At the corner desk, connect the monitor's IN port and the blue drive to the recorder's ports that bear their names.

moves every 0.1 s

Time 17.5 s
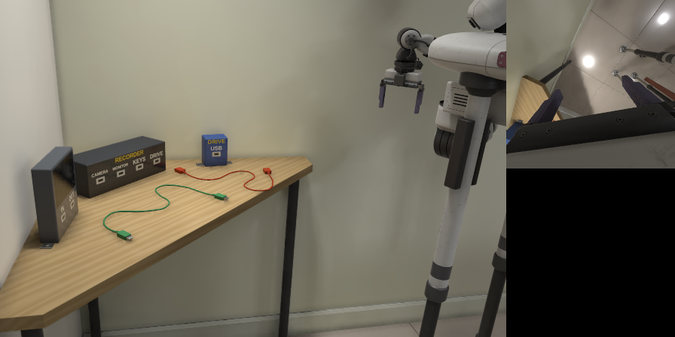C519 R631580643501600503583501444110e715548624

hold
Re499505504
Re498513511
hold
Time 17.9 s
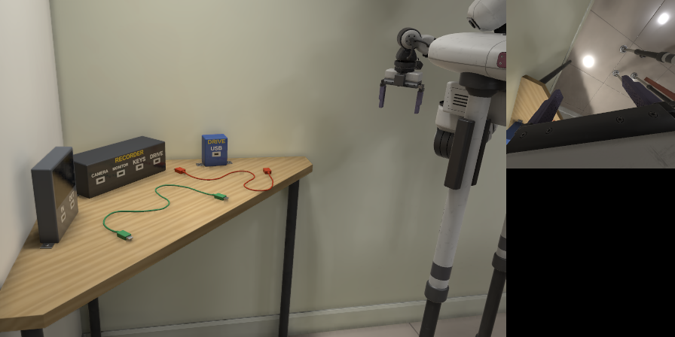C519 R631580643501600503583501444110e715550626

hold
hold
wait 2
B500501500
B500503500
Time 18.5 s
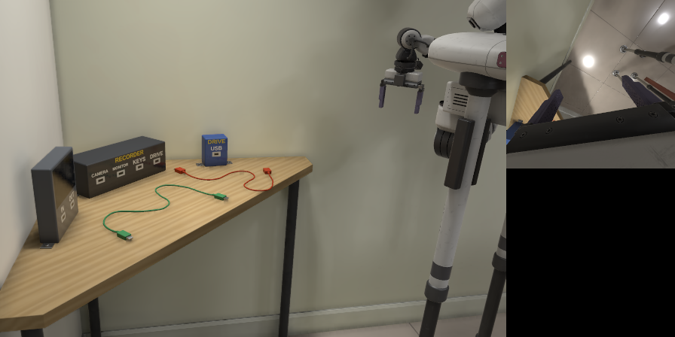C519 R631580643501600503583501444110e715551627

B500504500
B500505500
B500505500
B500506500
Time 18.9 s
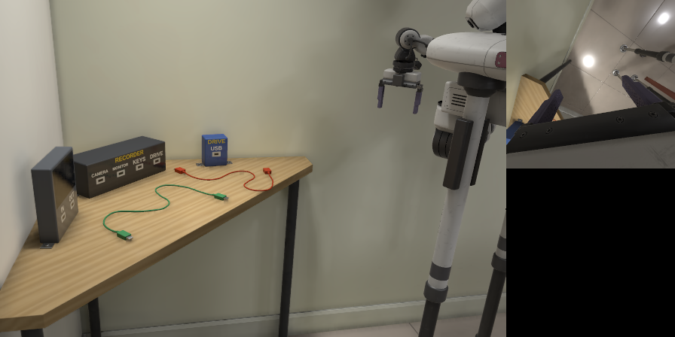C519 R630580642501600503583501444110e713551626

B500507500
B500509500
B500510500
B500510500
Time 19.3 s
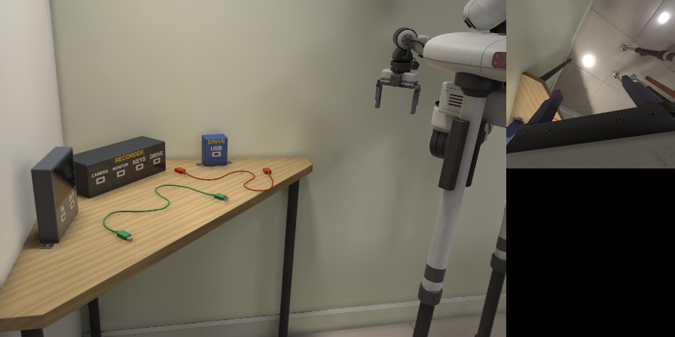C519 R627580640501600503583501444110e710551624

B500510500
B500510500
B500511500
B500512500
